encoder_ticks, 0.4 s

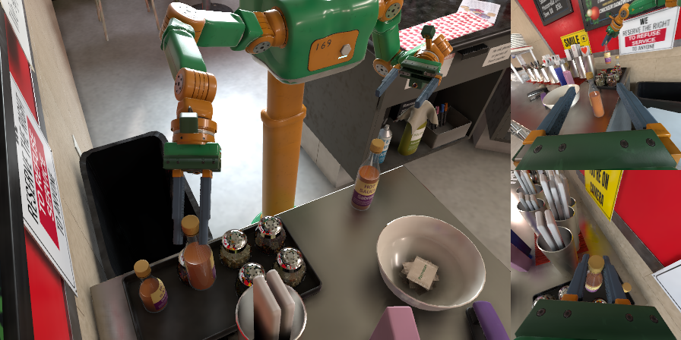R joints -28 119 21 71 -89 39 33, 510 -496 262, 73 -36 -58, -45 -89 -1, 25. L joints -9 21 19 142 -86 70 -45, 323 54 213, 46 -89 -7, -89 -45 -12, 80. Torso joints 884. Camera 851 -549 760, -62 29 -73, 43 90 -1
1724,3403,2287,2860,1040,2488,2425,25,1950,2282,2267,3665,1066,2841,1539,80,884

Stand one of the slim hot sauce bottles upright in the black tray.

1500,3449,2402,2555,1231,2467,2216,0,1948,2282,2270,3665,1071,2842,1537,80,884
